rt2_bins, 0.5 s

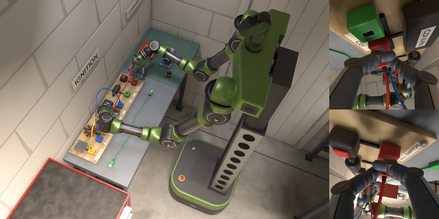R 644 -116 62, -2 69 -73, -93 -28 -25, 0, tips 0 -12 144, 12 -9 139, -12 15 146. L 647 154 62, -5 -69 -72, 92 -32 24, 0, tips 0 12 144, 12 8 139, -12 -15 146. Base. Camera 69 1012 1631, 16 -52 -84, -92 -38 6

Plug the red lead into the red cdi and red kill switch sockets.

0 128 128 129 127 127 128 234 128 106 136 128 142 134 128 154 138 128 128 130 129 127 128 234 128 150 136 128 114 134 128 103 138 128 128 128
